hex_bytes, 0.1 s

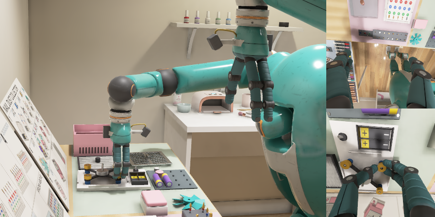R -105 438 1185, -1 100 1, 28 1 -96, 10, tips 0 -14 145, 12 13 146, -12 13 146. L 161 163 834, 0 100 0, -25 0 97, 126, tips 0 75 145, 12 -74 147, -12 -74 147. Base. Camera 481, 1 21 98, 100 -4 0

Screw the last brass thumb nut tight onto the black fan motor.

8078007FF7F9808AA6FFF800800800800800800800800800800800800800800800000800800800800800800800800800800800800
